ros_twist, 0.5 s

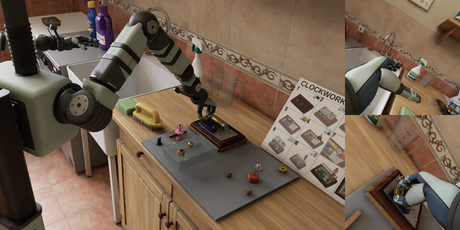R 551 -358 73, 0 1 -100, 93 -37 -1, 18, tips 12 24 104, 20 54 105, 5 55 105, -9 36 47. L 535 202 270, 19 -97 -15, -98 -19 1, 81, tips 13 10 103, 18 -89 104, 3 -89 105, -11 -90 102. Base. Camera -514 -808 761, 75 42 -51, 50 -86 3

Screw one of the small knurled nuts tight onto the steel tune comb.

right_twist: {linear: {x: 0.001, y: -0.001, z: 0.000}, angular: {x: -0.02, y: 0.01, z: -1.93}}
right_gripper: {position: 0.003}
right_thumb: {thumb_x: 0.000, thumb_y: 0.000, thumb_z: 0.000}
right_index: {index_x: 0.000, index_y: 0.000, index_z: 0.000}
right_middle: {middle_x: 0.000, middle_y: 0.000, middle_z: 0.000}
right_ring: {ring_x: 0.000, ring_y: 0.000, ring_z: 0.000}
left_twist: {linear: {x: 0.000, y: 0.001, z: 0.000}, angular: {x: 0.00, y: 0.00, z: 0.00}}
left_gripper: {position: 0.081}
left_thumb: {thumb_x: 0.000, thumb_y: 0.000, thumb_z: 0.000}
left_index: {index_x: 0.000, index_y: 0.000, index_z: 0.000}
left_middle: {middle_x: 0.000, middle_y: 0.000, middle_z: 0.000}
left_ring: {ring_x: 0.000, ring_y: 0.000, ring_z: 0.000}
cmd_vel: {linear: {x: 0.000, y: 0.000}, angular: {z: 0.000}}
